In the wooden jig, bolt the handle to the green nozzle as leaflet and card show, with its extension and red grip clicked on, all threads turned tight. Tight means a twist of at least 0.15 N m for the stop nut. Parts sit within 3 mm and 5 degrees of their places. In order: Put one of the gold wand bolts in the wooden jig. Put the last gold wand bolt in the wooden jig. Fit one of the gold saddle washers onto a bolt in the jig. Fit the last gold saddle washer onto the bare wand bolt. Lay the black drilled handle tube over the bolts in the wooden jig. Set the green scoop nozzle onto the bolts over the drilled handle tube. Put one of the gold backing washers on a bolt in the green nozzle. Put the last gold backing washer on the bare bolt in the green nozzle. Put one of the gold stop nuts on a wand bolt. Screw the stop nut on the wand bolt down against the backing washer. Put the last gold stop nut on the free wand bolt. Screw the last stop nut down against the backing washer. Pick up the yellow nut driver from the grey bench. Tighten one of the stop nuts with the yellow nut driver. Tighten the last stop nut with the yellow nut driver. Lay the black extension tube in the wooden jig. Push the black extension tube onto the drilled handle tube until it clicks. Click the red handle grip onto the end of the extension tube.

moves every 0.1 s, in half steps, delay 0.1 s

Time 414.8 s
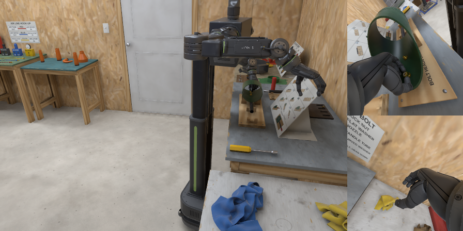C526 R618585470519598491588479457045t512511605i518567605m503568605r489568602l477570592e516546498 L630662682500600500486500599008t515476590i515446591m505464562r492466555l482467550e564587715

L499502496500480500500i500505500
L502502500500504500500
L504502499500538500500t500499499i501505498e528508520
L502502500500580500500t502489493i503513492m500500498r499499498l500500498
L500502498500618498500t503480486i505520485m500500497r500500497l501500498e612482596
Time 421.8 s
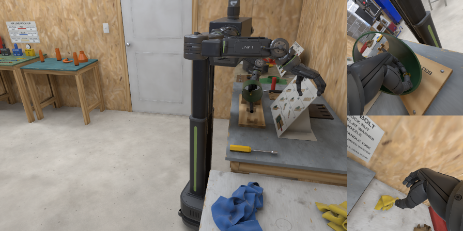C526 R618585470519598491588479457045t512511605i518567605m503568605r489568602l477570592e516546498 L630662682501600500563499578002t516472590i515451592m505464557r492466551l482467546e591582728

L494502501500642502500t500488494i502513492m500500498r500500498l500499498e711440485
L496500507500634502500t500490496i501509495l500500499e651474471
L499498511500592502500t500495499i501503499r499500500e588490474
L500498508500540500500t500499500i500499501m500500501r500500501l500500501e540490488
L497500505500506500500t500501500i501498501l500500501e517490496
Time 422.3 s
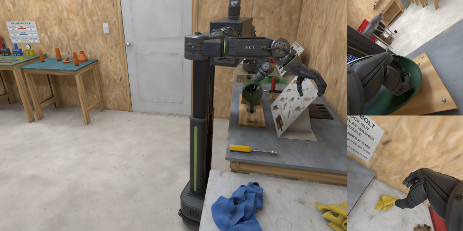C526 R618585470518598491588479457045t512511605i518567605m503568605r489568602l477570592e516546498 L629663681500600500600500492003t516473590i515452591m505464554r492466549l482467544e630571728

L497500503t500502500i500498500e508494498
Lt500503500i500497500
hold
hold
Lt499500500i499498500m500500503r500500502l500500501
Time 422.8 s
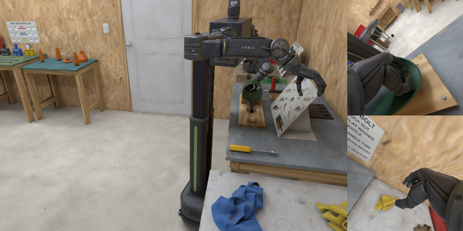C526 R618585470519598491588479457045t512511605i518567605m503568605r489568602l477570592e516546498 L629662682500600500599500489008t516476590i516448592m505464555r492466550l482467545e632570727

L498500500t499499500m500500505r500500503l501501502
Lm500500505r500500503l501501502
L496500501m500500504r499499503l500501502
L494500501r500500502
Lr500500502l500500501
